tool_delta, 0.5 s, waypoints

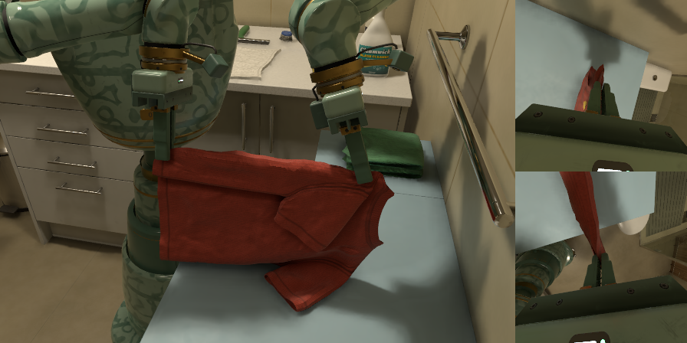R -139 343 566, -6 96 -28, -21 -29 -94, 4. L 148 341 505, 30 89 -34, -21 -29 -93, 4. Base. Camera 539, 0 56 83, 100 0 0

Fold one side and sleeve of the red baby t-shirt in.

R500452522494500500496 L492452520494500497496 B500500500
